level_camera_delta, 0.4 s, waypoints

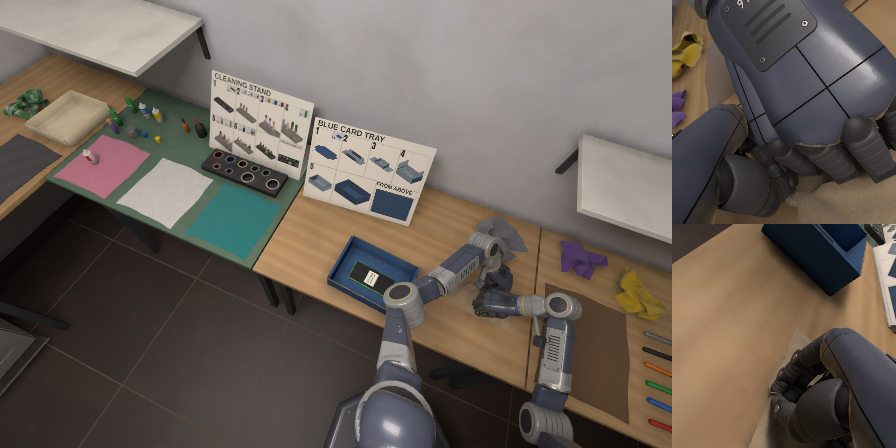R 521 989 256, -1 100 0, -92 -1 40, 0, tips 15 44 121, 21 57 124, 4 57 125, -12 54 122, -27 56 109. L 557 988 336, 0 100 -1, -92 0 40, 0, tips 16 -45 122, 21 -58 125, 4 -54 124, -12 -52 122, -28 -55 109. Base. Camera 1004, 4 86 50, 100 -5 0

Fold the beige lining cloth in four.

R501489500499500500501t502515494i500488496m500494498r500499500l500499500 L500488501500500500500t501484493i500514495m501504499r500502500l500501500 B500500500
